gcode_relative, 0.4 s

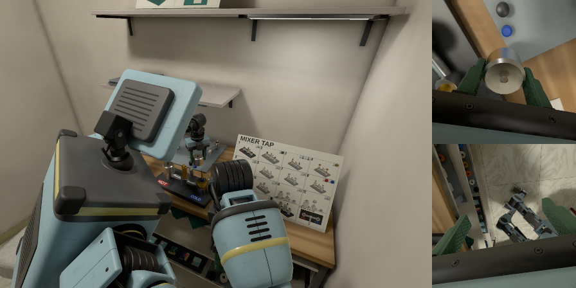R 299 -301 218, 0 0 -100, -77 -63 0, 110. L 504 221 92, 0 1 -100, 99 -15 0, 55. Base. Camera 99 -544 687, 48 72 -51, 83 -55 1

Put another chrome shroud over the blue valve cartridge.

T2 G91 G1 X-28.6 Y-72.6 Z54.7 A0.0 B0.0 C0.0 S49.0
